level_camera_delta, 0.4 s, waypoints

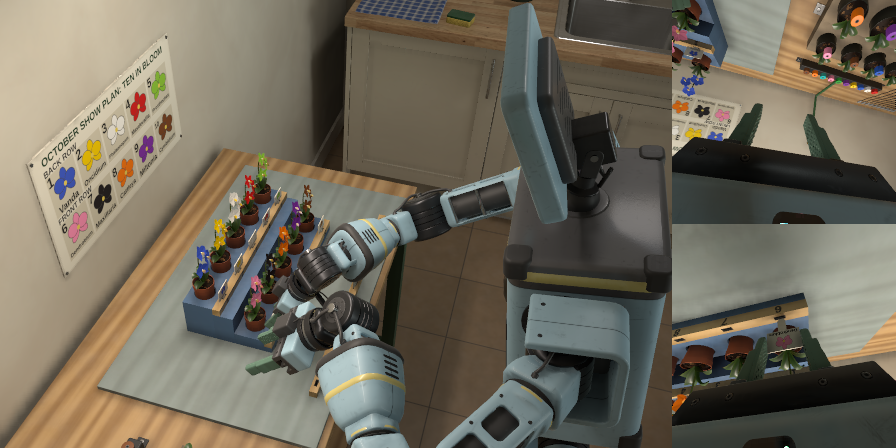R -110 1208 1049, -48 87 15, -29 0 -96, 46. L -111 991 773, -73 66 17, -22 0 -97, 59. Base. Camera 2124, 1 66 75, 100 -2 0

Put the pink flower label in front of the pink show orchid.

R499521502500500500498 L500500500
